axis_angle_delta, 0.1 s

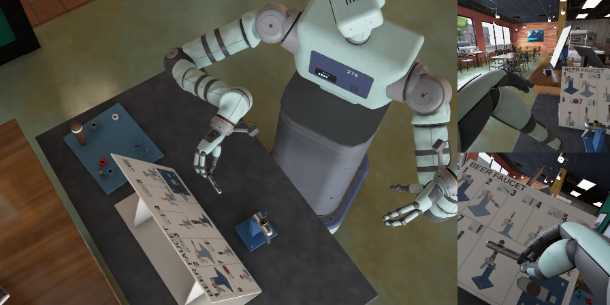R 542 -182 169, 55 22 -81, 81 -39 44, 8, tips 12 27 104, 20 49 105, 6 47 105. L 458 268 330, 29 -72 -62, -95 -16 -26, 81, tips 13 10 103, 18 -89 104, 3 -89 105. Base. Camera 1080 175 1522, -41 -22 -89, -50 86 2

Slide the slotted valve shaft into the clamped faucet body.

right position: -0.8 4.6 -2.3; rotation: 0.78 -0.14 -0.60 0.8; gripper: 0.0; thumb: 0.4 1.5 -0.5; index: -0.2 -0.8 -0.3; middle: -0.1 -0.5 -0.2
left position: 0.0 0.0 0.0
base: 0.0 0.0 0.0
